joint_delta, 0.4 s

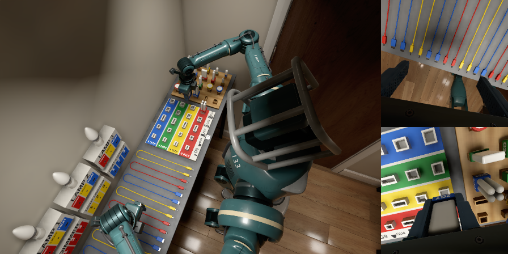R joints 96 72 -100 113 90 -86 48, 401 -337 121, -1 0 -100, -11 -99 0, 35. L joints -26 126 29 114 118 -76 37, 394 314 233, 0 0 -100, 0 -100 0, 110. Torso joints 419. Base. Camera 169 322 1045, 16 -46 -87, -96 -27 -4

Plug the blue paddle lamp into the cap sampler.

R465307494352502548540465 L501500500499501499499500 B500500500
